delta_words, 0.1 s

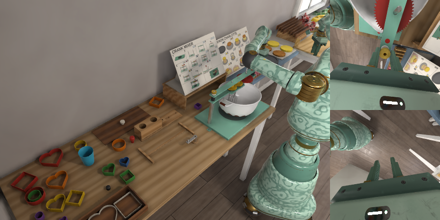R 1001 824 1568, -1 100 -1, 3 2 100, 31. L 581 851 1453, 0 100 0, -68 0 73, 28. Base. Camera 1943, 0 65 76, 100 0 0

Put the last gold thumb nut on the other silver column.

R right 0 L down 3 tipaway 0 close 10
